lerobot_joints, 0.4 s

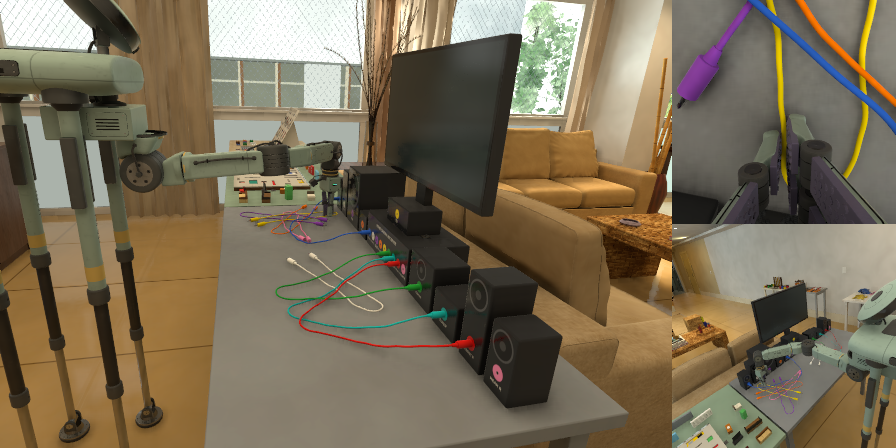R joints 5 95 -95 60 97 -88 41, 826 273 17, 0 0 -100, -23 97 0, 3. Torso joints 586. Base. Camera 477 -1248 487, 23 92 -32, 97 -23 4
{"j1.pos": 5.4, "j2.pos": 94.9, "j3.pos": -95.4, "j4.pos": 59.9, "j5.pos": 96.9, "j6.pos": -87.8, "j7.pos": 40.6, "grip.pos": 3, "t1.pos": 585.7, "forward.pos": 0.0, "left.pos": 0.0, "turn_left.pos": 0.0}

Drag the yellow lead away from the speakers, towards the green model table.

{"j1.pos": 6.6, "j2.pos": 96.2, "j3.pos": -94.5, "j4.pos": 62.7, "j5.pos": 96.5, "j6.pos": -88.0, "j7.pos": 42.2, "grip.pos": 0, "t1.pos": 585.8, "forward.pos": 0.0, "left.pos": -0.2, "turn_left.pos": 0.0}
